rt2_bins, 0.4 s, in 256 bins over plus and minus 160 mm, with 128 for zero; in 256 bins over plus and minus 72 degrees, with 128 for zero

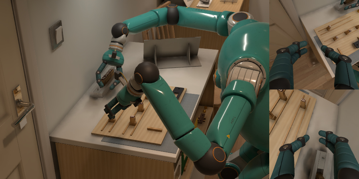R 610 42 83, 12 64 -76, 94 19 30, 25, tips 0 -22 145, 12 20 146, -12 21 146. L 472 369 180, 50 -36 -79, -58 -81 0, 38, tips 0 28 145, 12 -27 146, -12 -27 146. Base. Camera 119 1546 943, 21 -85 -49, -97 -22 -4

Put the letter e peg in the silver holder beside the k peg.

0 101 194 128 132 129 128 204 128 128 128 128 128 128 128 128 128 128 128 128 128 128 128 178 128 128 128 128 128 128 128 128 128 128 128 128
